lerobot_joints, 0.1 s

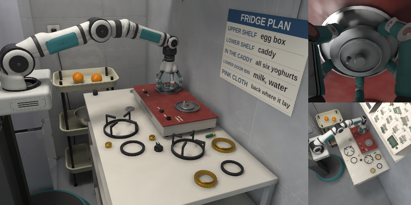R joints -12 68 40 0 72 72, 783 160 96, 0 0 -100, 50 -87 0, 96, tips 0 -56 146, 54 -18 146, 33 46 146, -32 45 147, -53 -17 146. Torso joints 697. Base. Camera 242 -1101 626, 31 85 -42, 94 -33 2
{"j1.pos": -12.4, "j2.pos": 68.0, "j3.pos": 40.3, "j4.pos": 0.1, "j5.pos": 71.6, "j6.pos": 72.2, "grip.pos": 61, "thumb_x.pos": 0.0, "thumb_y.pos": -56.2, "thumb_z.pos": 146.4, "index_x.pos": 54.0, "index_y.pos": -17.7, "index_z.pos": 146.5, "middle_x.pos": 33.1, "middle_y.pos": 45.8, "middle_z.pos": 146.0, "ring_x.pos": -32.5, "ring_y.pos": 45.3, "ring_z.pos": 146.5, "little_x.pos": -53.5, "little_y.pos": -17.5, "little_z.pos": 146.4, "t1.pos": 696.7, "forward.pos": 0.0, "left.pos": 0.0, "turn_left.pos": 0.0}

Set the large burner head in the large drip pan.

{"j1.pos": -12.3, "j2.pos": 67.4, "j3.pos": 40.4, "j4.pos": 0.1, "j5.pos": 72.2, "j6.pos": 72.2, "grip.pos": 64, "thumb_x.pos": 0.0, "thumb_y.pos": -59.2, "thumb_z.pos": 146.4, "index_x.pos": 57.0, "index_y.pos": -18.7, "index_z.pos": 146.5, "middle_x.pos": 35.1, "middle_y.pos": 48.8, "middle_z.pos": 146.0, "ring_x.pos": -34.5, "ring_y.pos": 48.3, "ring_z.pos": 146.5, "little_x.pos": -56.5, "little_y.pos": -18.5, "little_z.pos": 146.4, "t1.pos": 696.7, "forward.pos": 0.0, "left.pos": 0.0, "turn_left.pos": 0.0}
